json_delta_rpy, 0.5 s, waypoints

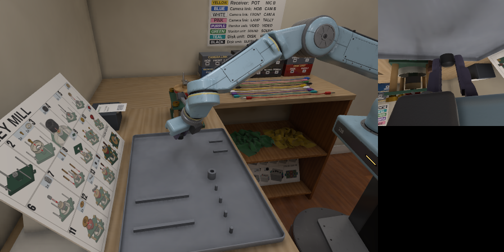R 784 104 66, 33 -35 -88, 72 69 0, 21. Camera 710 713 451, 8 -86 -50, -100 -9 0

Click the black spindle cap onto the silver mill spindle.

{"arm": {"position": {"x": 4.1, "y": -151.4, "z": 109.6}, "rotation": {"roll": 0.0, "pitch": 0.2, "yaw": 12.6}, "grip": 0.24}}
